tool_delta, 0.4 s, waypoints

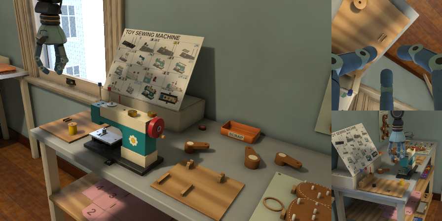R -378 212 879, -4 100 2, -89 -5 45, 31, tips 0 -23 147, 21 12 147, -21 12 147. Base. Camera 435, 2 37 93, 100 -5 0

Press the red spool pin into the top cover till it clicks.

R432461529502500486484t500505499i494497498m506497498 B500500500
